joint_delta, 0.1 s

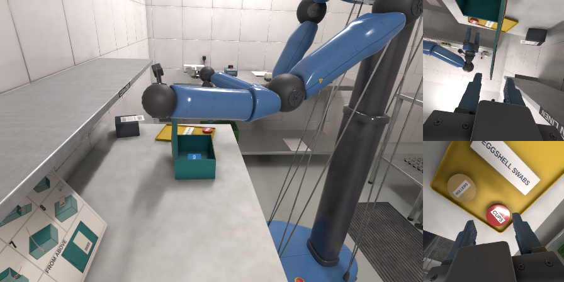R joints 18 12 97 0 -109 -50, 485 -345 937, 0 0 -100, 54 -84 0, 64. L joints 9 48 48 70 -106 91, 668 105 1147, -9 -93 -36, 100 -10 0, 40. Torso joints 777. Base. Camera 666 855 1387, -16 -89 -43, -99 16 3

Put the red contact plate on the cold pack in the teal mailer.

R520499495498503523500 L501501498500500499500 B500500500
